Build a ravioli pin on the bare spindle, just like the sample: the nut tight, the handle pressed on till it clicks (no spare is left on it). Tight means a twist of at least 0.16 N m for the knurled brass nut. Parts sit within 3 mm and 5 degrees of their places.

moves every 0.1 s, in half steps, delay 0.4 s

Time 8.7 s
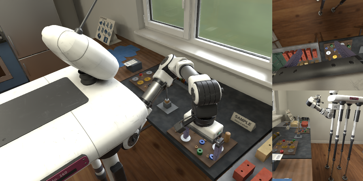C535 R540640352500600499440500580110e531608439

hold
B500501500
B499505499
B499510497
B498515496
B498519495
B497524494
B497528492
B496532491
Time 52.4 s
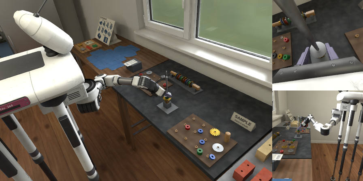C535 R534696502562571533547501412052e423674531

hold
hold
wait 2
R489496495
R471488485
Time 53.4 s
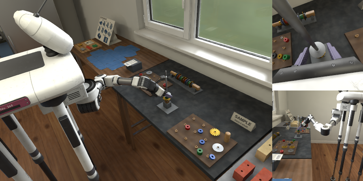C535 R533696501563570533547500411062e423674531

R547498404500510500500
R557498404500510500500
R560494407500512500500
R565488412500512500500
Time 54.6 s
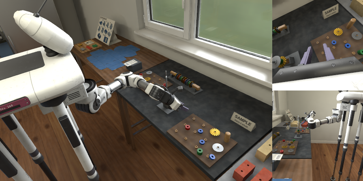C535 R554686453567571521530500405038e472667517

R515596487499504498500
R505602497
R500588500500502500500
R498564500500502500500
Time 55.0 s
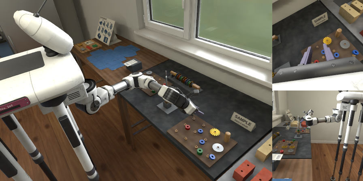C535 R570686439568571517524500403038e486665506

R498538500
hold
R500504500
hold
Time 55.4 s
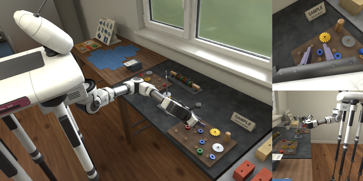C535 R572706437569571516522500403038e484675505

hold
R504518501
R505538503
R503546503
R502538500
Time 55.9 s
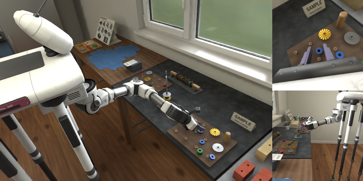C535 R572711437569571515522500402038e483677505

R500522498
hold
hold
R500500500500500500484
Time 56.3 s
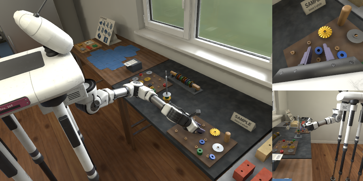C535 R572717437569571515522500402038e482680504

hold
hold
hold
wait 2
R500496502e501490504
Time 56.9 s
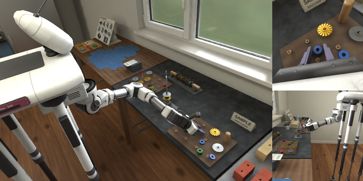C535 R573720437569571515522500402038e482681504

R500476502500500500494
R500452502
R491428510
R482412525500498500500
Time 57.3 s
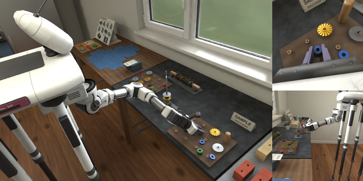C535 R573720437569571515522500402027e482681504

R469410544500494500500
R460416557500492500500
R457422562502490500500
R457422564502490500500
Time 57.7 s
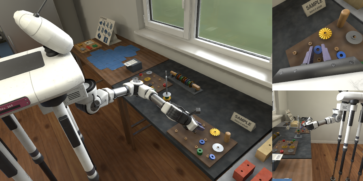C535 R572711438569571515522500402026e483677506

R455422563500490500500
R455422563500492500500
R455422563500492500500
R457422564500490502500
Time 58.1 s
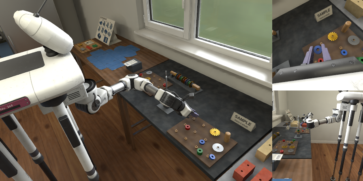C535 R564693449568571519527500404026e477669513

R457422564500490502500e454456530
R457422564500492500500e439428535
R455422563502492500500e437430531
R455422563502490500500e432430527
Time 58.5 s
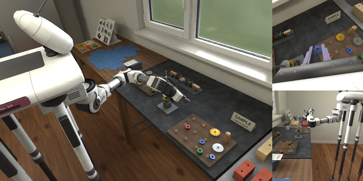C535 R555676462567570523532500405026e468662521

R456426566500490500500e427436522
R459432573500490500500e428454518
R465454582500492500500
R472476586500494500500
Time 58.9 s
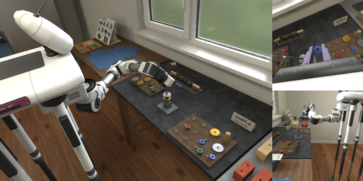C535 R545659475565571527538500408026e456650528

R483494572500494500500
R490504551
R498506526
R500502508
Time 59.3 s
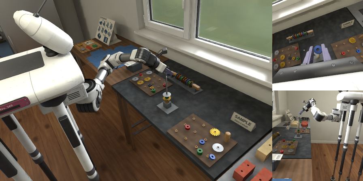C535 R537646491564571531544500410026e441641532

hold
hold
R500512500
R500526500
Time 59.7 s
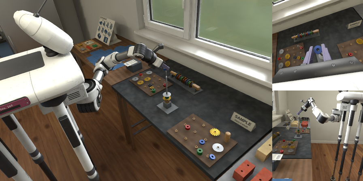C535 R534646502563571533546500411026e433644533

R500534500
R500538498
R500546498
R500556498
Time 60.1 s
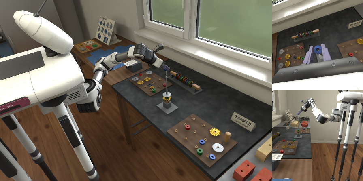C535 R534647502563570533547500411026e433644533

R500564500
R500570500
R500580500
R500588500
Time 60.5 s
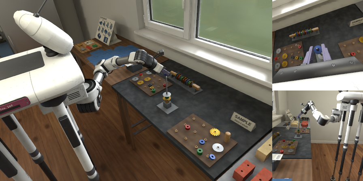C535 R534656502563570533547500412026e431649534

R498590500
R498584500
R500570498
R500554498
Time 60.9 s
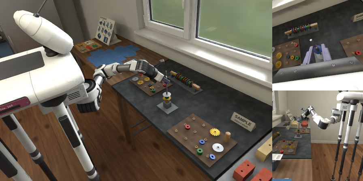C535 R534672502563570533547500411026e428658534

R500538500
R500524500
R500512500
hold
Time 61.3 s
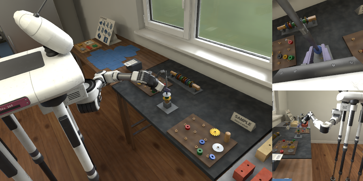C535 R534688502563571533547500411026e425668532

hold
hold
R500500500500500500515
R500500500500500500510
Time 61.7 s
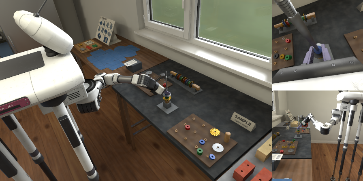C535 R534693502563571533547500411026e424672532

hold
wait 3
R489494495
R469486485
R464482461500502500528
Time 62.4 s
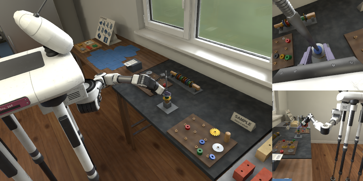C535 R534693502563571533547500411036e424672532

R477484429500504500500
R507496409500508500500
R540510405500510500500
R561518403500510500500
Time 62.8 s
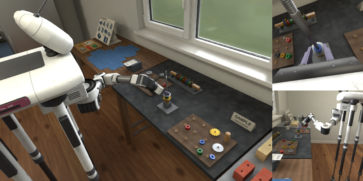C535 R531692501563571533547500412036e422671532

R567520405500510500500
R565520404500512500500
R565518404500512500500
R567518405498510500500
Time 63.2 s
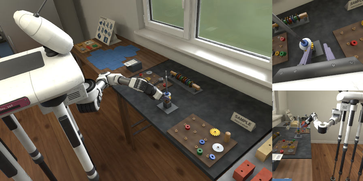C535 R532691484564570530542500409048e434671531

R567520405498510500500
R565520404500512500500
R565520404500512500500
R565520404500512500500
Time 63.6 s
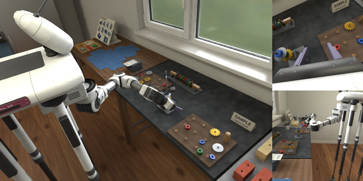C535 R546695463566570525535501406064e459672524

R567520405500512500500
R567520407500512498500
R567518405499512498500e559494430
R564522408500512500500
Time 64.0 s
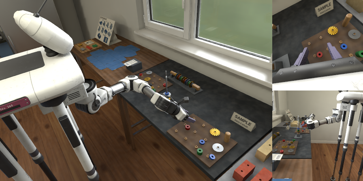C535 R560699443568571520528500404064e479673511

R561528413500512500500
R550532427500510500500
R537528447
R523518470499504498500
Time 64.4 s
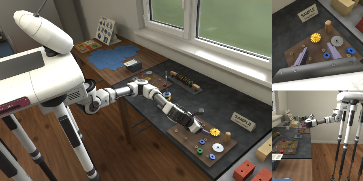C535 R574703423569571514520500402064e493672496

R510508490
hold
R500500502
hold
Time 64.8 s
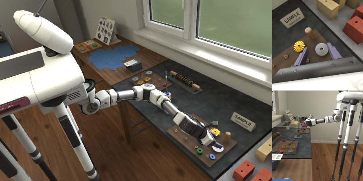C535 R584709407570571510514501401064e501673482

R502510500
R504528501
R504540501
R502542500
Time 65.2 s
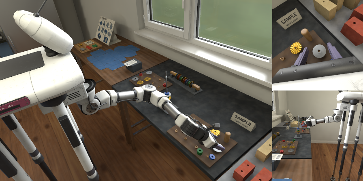C535 R585710406570570509513500401064e501674481

R500530500
hold
hold
hold
